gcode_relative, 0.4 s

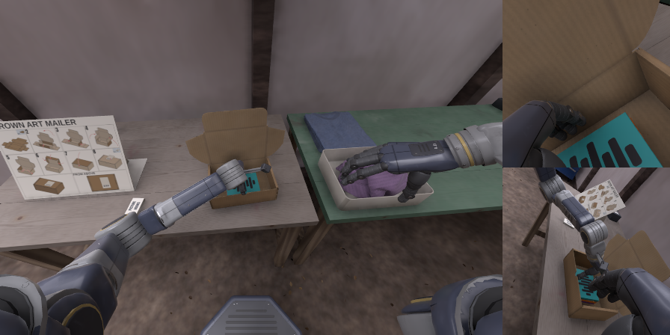R 343 -271 296, 4 13 -99, 30 94 14, 96, tips 15 -16 121, 21 109 122, 4 110 124, -13 111 119, -28 109 99. L 562 38 43, 8 -9 -99, -98 -17 -7, 96, tips 15 29 113, 22 -106 124, 3 -104 126, -13 -103 122, -28 -115 95. Base. Head 0 48. Camera 112 -1 625, 67 0 -75, 0 -100 0

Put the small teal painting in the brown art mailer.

T2 G91 G1 X-1.9 Y-0.2 Z41.2
T2 M100 (middle) 1.0 -1.2 -0.7
T2 M100 (ring) -0.6 -3.8 -1.8
T2 M100 (little) -0.3 3.9 3.0
